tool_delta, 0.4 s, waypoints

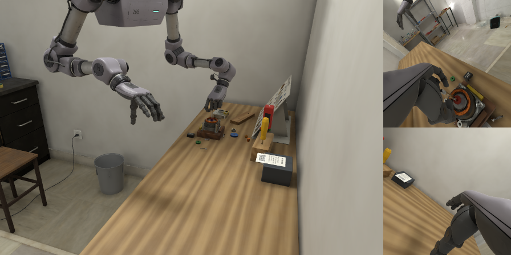R -142 371 883, 25 93 -25, 85 -34 -40, 96, tips 15 -12 123, 26 105 124, 5 106 125, -16 106 122, -40 102 103. L 125 524 1375, 0 100 5, 55 -5 84, 17, tips 15 -24 108, 23 -68 110, 5 -44 73, -11 -40 65, -27 -38 58. Base. Camera 658, 1 41 91, 100 -3 0

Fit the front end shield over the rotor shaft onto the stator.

R500500500 L501500493500500500499t500500500i500500500m500500501r500500501l500500501 B500500500
